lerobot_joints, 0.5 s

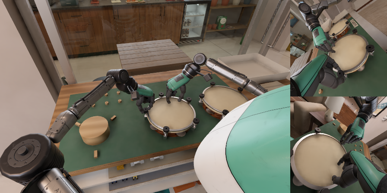R joints 104 27 -72 68 109 -80 -51, 636 -41 72, -1 0 -100, -3 100 0, 23, tips 15 21 124, 15 73 125, 7 44 74, -10 40 66, -22 39 59. L joints 118 48 -91 91 115 -64 -33, 602 109 82, -1 0 -100, -29 96 1, 10, tips 20 -29 125, 15 -64 125, 7 -45 63, -11 -43 56, -22 -42 51. Torso joints 113. Base. Camera 112 214 569, 75 -16 -64, -22 -98 -1
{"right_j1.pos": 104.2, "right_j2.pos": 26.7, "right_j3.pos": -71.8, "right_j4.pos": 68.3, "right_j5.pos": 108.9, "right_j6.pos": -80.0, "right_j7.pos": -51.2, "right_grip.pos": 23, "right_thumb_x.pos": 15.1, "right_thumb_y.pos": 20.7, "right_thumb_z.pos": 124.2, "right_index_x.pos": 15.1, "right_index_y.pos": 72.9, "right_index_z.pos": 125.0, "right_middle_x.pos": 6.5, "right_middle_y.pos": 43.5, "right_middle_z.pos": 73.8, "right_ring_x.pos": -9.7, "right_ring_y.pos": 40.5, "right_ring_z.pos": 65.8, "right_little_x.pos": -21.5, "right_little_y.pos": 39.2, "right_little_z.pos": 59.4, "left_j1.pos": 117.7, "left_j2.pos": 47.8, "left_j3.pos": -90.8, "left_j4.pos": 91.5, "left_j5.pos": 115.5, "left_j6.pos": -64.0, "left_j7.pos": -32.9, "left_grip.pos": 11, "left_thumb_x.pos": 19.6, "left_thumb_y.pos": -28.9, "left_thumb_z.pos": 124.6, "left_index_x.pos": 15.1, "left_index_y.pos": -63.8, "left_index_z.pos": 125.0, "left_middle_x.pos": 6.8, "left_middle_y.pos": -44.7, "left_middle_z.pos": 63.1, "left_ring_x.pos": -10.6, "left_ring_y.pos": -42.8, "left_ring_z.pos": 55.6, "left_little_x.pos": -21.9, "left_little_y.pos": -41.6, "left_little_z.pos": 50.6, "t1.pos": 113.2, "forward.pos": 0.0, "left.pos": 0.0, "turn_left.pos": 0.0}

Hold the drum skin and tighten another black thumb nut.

{"right_j1.pos": 103.2, "right_j2.pos": 26.5, "right_j3.pos": -72.5, "right_j4.pos": 67.7, "right_j5.pos": 108.3, "right_j6.pos": -79.5, "right_j7.pos": -51.7, "right_grip.pos": 27, "right_thumb_x.pos": 16.1, "right_thumb_y.pos": 20.7, "right_thumb_z.pos": 125.2, "right_index_x.pos": 14.2, "right_index_y.pos": 77.9, "right_index_z.pos": 126.9, "right_middle_x.pos": 6.5, "right_middle_y.pos": 43.8, "right_middle_z.pos": 74.0, "right_ring_x.pos": -9.7, "right_ring_y.pos": 39.8, "right_ring_z.pos": 65.8, "right_little_x.pos": -21.2, "right_little_y.pos": 39.3, "right_little_z.pos": 59.3, "left_j1.pos": 119.0, "left_j2.pos": 47.4, "left_j3.pos": -89.9, "left_j4.pos": 91.0, "left_j5.pos": 115.6, "left_j6.pos": -65.6, "left_j7.pos": -31.4, "left_grip.pos": 17, "left_thumb_x.pos": 18.3, "left_thumb_y.pos": -24.3, "left_thumb_z.pos": 124.6, "left_index_x.pos": 15.1, "left_index_y.pos": -68.4, "left_index_z.pos": 125.0, "left_middle_x.pos": 6.7, "left_middle_y.pos": -44.5, "left_middle_z.pos": 63.8, "left_ring_x.pos": -10.8, "left_ring_y.pos": -43.1, "left_ring_z.pos": 55.2, "left_little_x.pos": -21.3, "left_little_y.pos": -41.0, "left_little_z.pos": 51.2, "t1.pos": 112.1, "forward.pos": -0.1, "left.pos": 0.0, "turn_left.pos": 0.0}
